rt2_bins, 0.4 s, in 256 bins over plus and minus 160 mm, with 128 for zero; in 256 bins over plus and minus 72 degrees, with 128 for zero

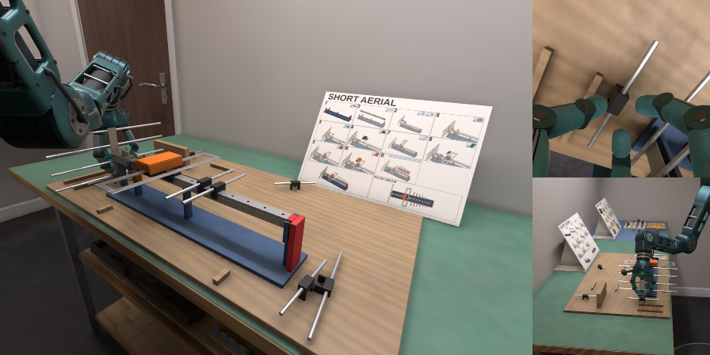R 386 332 62, 0 -9 -100, 3 -100 9, 31, tips 0 -24 153, 21 12 152, -21 12 153. Base. Camera 65 -361 315, 77 51 -38, 56 -82 5

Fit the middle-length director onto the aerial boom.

0 128 128 124 128 128 129 201 128 128 128 128 128 128 128 128 128 128 128 128
